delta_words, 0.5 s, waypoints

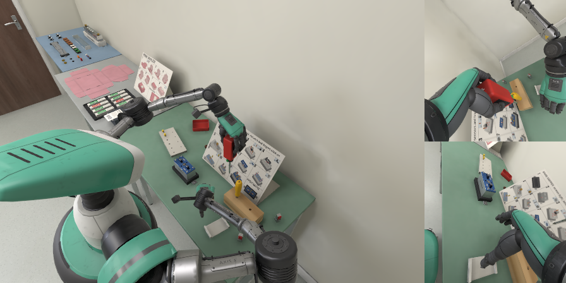R -53 903 547, 0 100 1, -2 -1 100, 96, tips 15 -12 123, 21 106 124, 4 106 125, -13 107 122, -28 104 102. L 64 646 632, 1 100 0, -75 0 66, 35, tips 17 -21 124, 20 -71 126, 4 -71 125, -12 -65 121, -28 -66 109. Base. Camera 1036, -1 70 72, 100 1 0

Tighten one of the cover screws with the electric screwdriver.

R near 1t500500500i500500500m500500500r500500500l500500500 L left 107 down 30 away 92 ccw 4 tipleft 1 close 15t500459484i501526491m501514495r501505499l500500500 B500500500
